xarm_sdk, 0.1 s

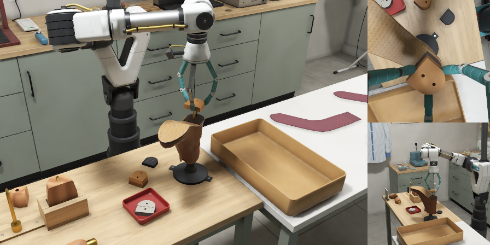R 489 62 264, 0 0 -100, -72 70 0, 50, tips 0 -30 199, 26 17 199, -29 16 199. Camera 1449 -531 862, -74 43 -51, 49 87 1
arm.set_servo_cartesian([489.2, 62.5, 263.9, 180.0, 0.1, -134.2])
arm.set_gripper_position(245)
arm.move_thumb(0.0, -30.5, 198.7)
arm.move_index(26.1, 16.7, 198.5)
arm.move_middle(-29.1, 16.4, 199.3)

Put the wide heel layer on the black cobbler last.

arm.set_servo_cartesian([489.1, 62.2, 262.0, 179.9, 0.1, -134.2])
arm.set_gripper_position(173)
arm.move_thumb(0.0, -14.1, 194.8)
arm.move_index(7.1, 4.7, 193.5)
arm.move_middle(-7.2, 2.9, 192.7)
